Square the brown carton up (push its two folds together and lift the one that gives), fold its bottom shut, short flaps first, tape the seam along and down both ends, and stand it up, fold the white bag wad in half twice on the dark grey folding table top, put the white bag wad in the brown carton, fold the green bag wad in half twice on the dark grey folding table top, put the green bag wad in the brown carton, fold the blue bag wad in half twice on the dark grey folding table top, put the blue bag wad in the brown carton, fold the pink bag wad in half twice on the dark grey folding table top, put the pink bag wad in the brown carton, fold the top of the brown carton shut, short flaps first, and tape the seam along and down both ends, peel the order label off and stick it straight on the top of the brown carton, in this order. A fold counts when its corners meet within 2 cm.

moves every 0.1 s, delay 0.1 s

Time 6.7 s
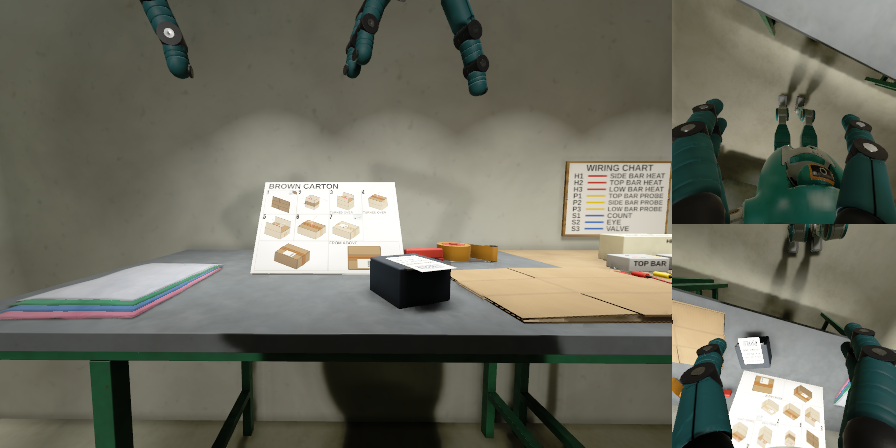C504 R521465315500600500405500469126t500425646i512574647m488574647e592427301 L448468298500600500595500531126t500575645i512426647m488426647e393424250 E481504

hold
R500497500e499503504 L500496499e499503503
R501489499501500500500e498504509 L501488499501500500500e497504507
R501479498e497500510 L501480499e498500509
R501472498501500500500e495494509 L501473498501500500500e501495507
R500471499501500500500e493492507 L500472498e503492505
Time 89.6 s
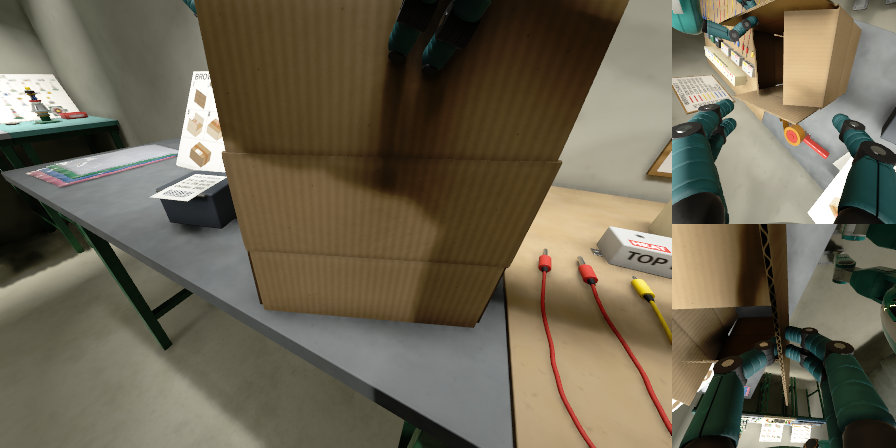C532 R512497297468594506487502401000t500493645i512507646m488507646e598469272 L473472338567574491427567512110t500564646i512438647m488437647e402472291 E507532

R499500499500501500500t500507497i500495498m500495498
Rt500499500i500501500m500501500
Rt500498500i500502500m500502500
R500500500t500497500i500503500m500503500
Rt500496500i500504500m500504500
Rt500491500i500509500m500510500
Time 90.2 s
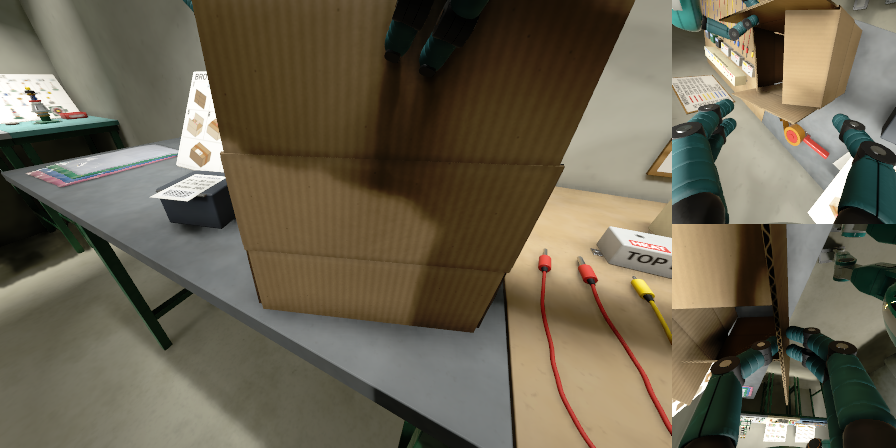C532 R512497297468594507485502401004t500489645i512511647m488510647e597469272 L473472338567574491427567512110t500564646i512438647m488437647e402472291 E507532

hold
Rt500494500m500506500
hold
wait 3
R500501500
hold
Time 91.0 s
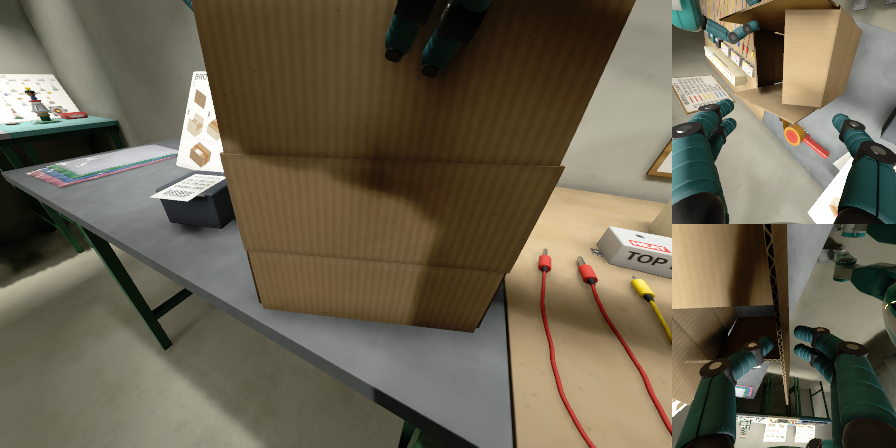C532 R512497297468594507485502401021t500480646i512519647m488519647e597469272 L473472338567574491427567512110t500564646i512438647m488437647e402472291 E507532

hold
R500498500
R500487500
R500475500
R500469499
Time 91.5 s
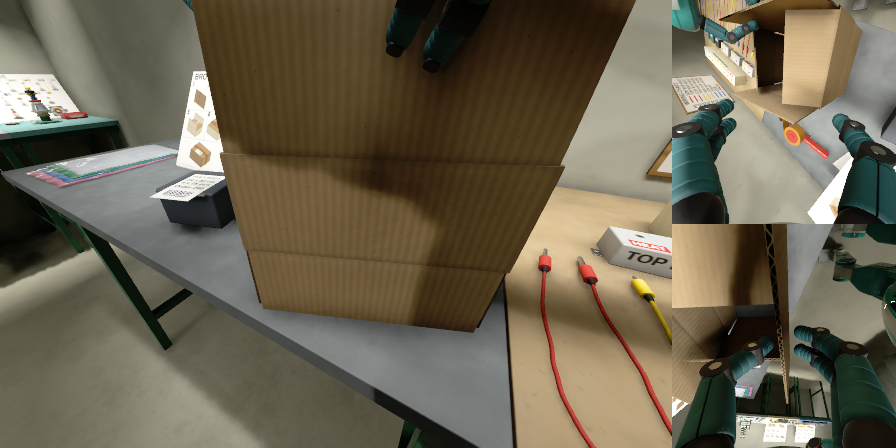C532 R512496297468594507485502401022t500480646i512519647m488519647e597467272 L473472338567574491427567512110t500564646i512438647m488437647e402472291 E507532

R500470499
R500482500
R499494500
R500500500
hold
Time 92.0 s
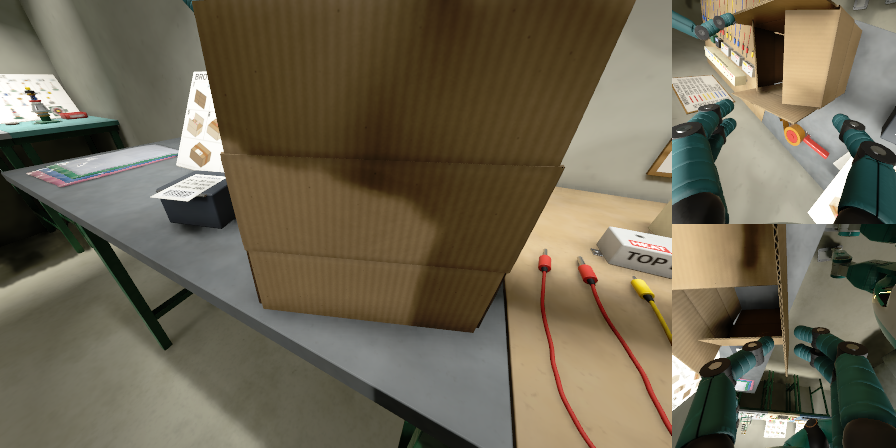C532 R511483297468594507485502401022t500480646i512519647m488519647e595461273 L473472338567574491427567512110t500564646i512438647m488437647e402472291 E507532

Rt500504500i500496500m500496500 L502500500500500501500t500504500i500495500m500496500
R502500496500500501500t500505500i500495500m500495500 L515502499501500508500
R505500492t500505500i500495500m500495500 L528506497502500515500
R507500490500501501500t500505500i500495500m500495500 L536506495503500518500
R507501489500501501500t500505500i500495500m500495500 L537507496503500518500e534478512
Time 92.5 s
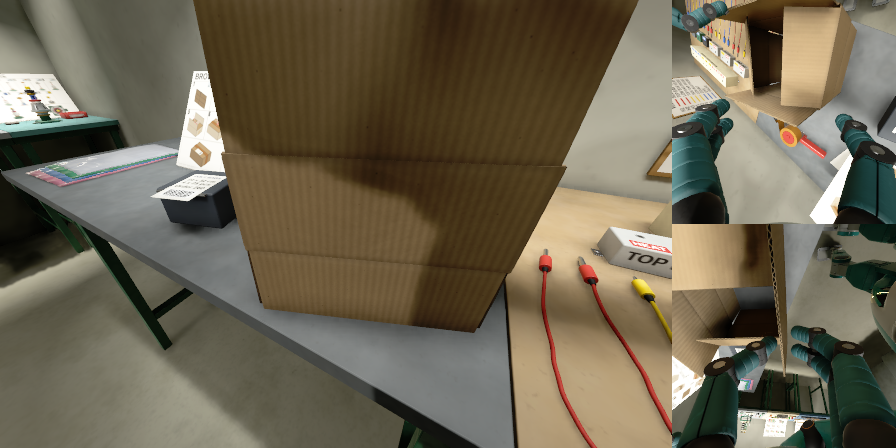C532 R512483295467594507485502401013t500484646i512515647m488515647e597461272 L479473337558581492420559513118t500568646i512433647m488433647e407468293 E507532

R506500489500500502500t500505500i500495500m500495500 L535507496502501518500e535472509
R506500490t500505500i500495500m500495500 L534507496502500519500e538471507
R506501490500500501500t500505500i500495500m500495500 L535507496503500519500e541471505
R506501490t500505500i500494500m500495500 L536508496503500518500e546473502
R506499490500501501500t500506497i500495498m500495498 L535507496503500518500e550473498
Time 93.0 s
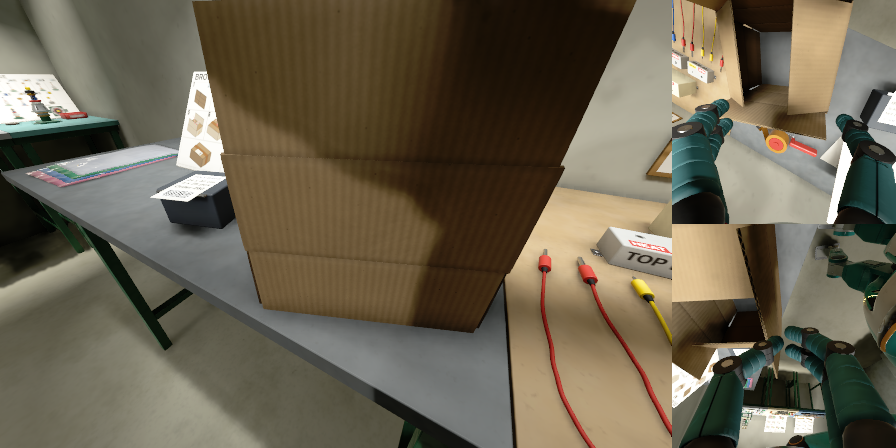C532 R516483289465593507484502401000t500492646i512508647m488508647e602462269 L497478335526596496405527516118t500568646i512432647m488433647e428454298 E507532

R506499490t500515492i500488494m500488494 L534508496503501518500e554478495
R504501494500500501500t500523486i500482490m500482490 L529514496502500515500e549490495
Rt500516491i500487494m500486494 L523519497502500511500
R499500500t500508496i500493497m500492497 L512527499501500506500
Rt500501500i500498500m500498500 L504535500
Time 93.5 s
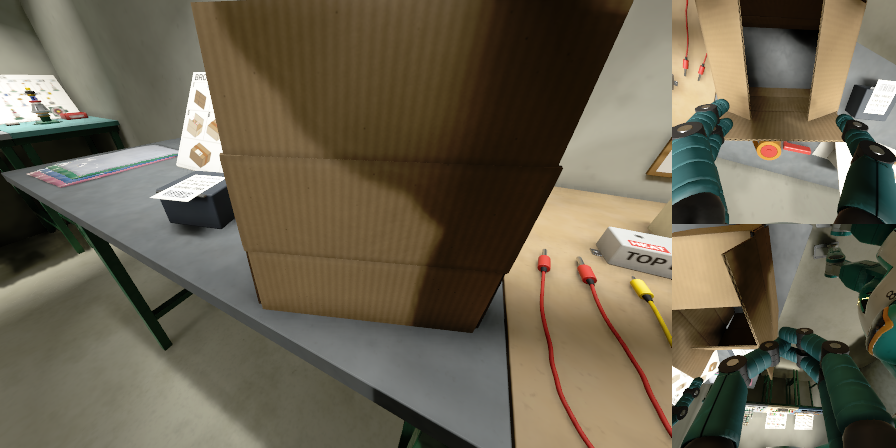C532 R518483286463593508484502401000t500499643i512503645m488502645e605463266 L513485332497600500401497517118t500568646i512432647m488433647e453447295 E507532

Rt500498500i500501500m500501500 L500538500500500500500
Rt500499500 L500537500t500497500i500503500m500503500
L500532500t500496501i500502501m500503501
Rm500499500 L500525500t500486502i500509502m500510502
L500520500t500493501i500504501m500504501
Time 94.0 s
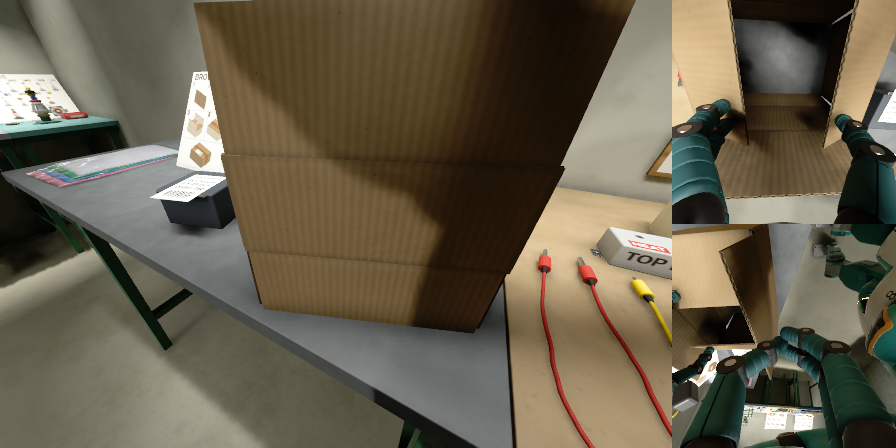C532 R518484286463593508484502401000t500496644i512504646m488504646e605463266 L514503332495600500402495517115t500567646i512434647m488435647e452457297 E507532

Ri500499500 L500516500t500494501i500504501m500504501
Rt500501500 L500514500t500495500i500504500m500504500
L500513500t500494500i500505500m500504500e498503501
L500509500t500493500i500506500m500506500
Lt500493501i500507501m500506501
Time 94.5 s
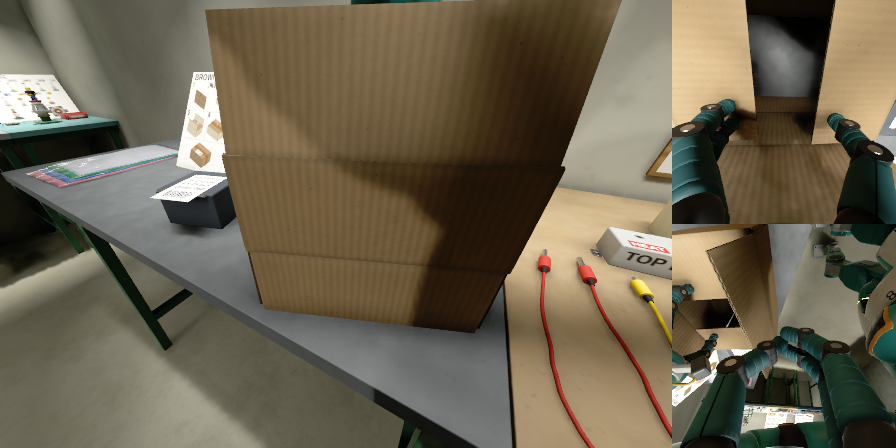C532 R518484286463593508484502401000t500496644i512504646m488504646e605463266 L515511333496600500402496517101t500558647i512439648m488441648e451461298 E507532

L500502500t500498500i500503500m500502500
Lt500502500i500499500m500498500
Lt500504500m500496500
Lt500505499i500496499m500495499
R500501500 Lt500506499i500496499m500494499
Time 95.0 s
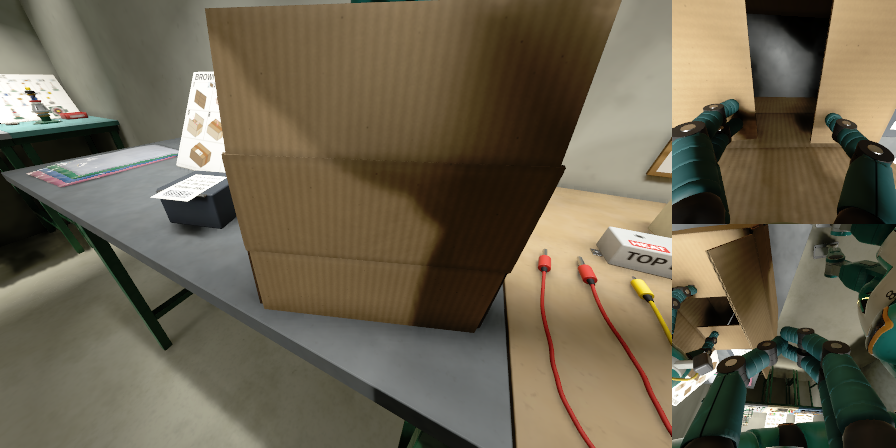C532 R518483286463593508484502401000t500496644i512504646m488504646e605463267 L514512333496600500402496517096t500557647i512442648m488444648e451461298 E507532

R500509499 L500503500i500496499
R500517499 L500505500m500495499
R501518502 Lt500503500
R501514507
R501510512 Li500499500
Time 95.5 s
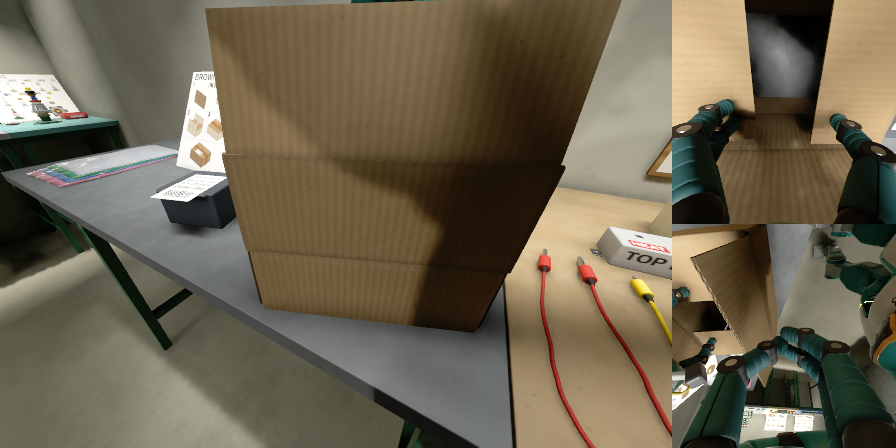C532 R518488285463593508484502401000t500496644i512504646m488504646e606466266 L514513333496600501402495517104t500561646i512438647m488441648e451461298 E507532

R502507516 Lm500496500
R503506519
R503506519
R502509517501501500500 Li500499500
R502512516503501499500i500498500 Lm500497499
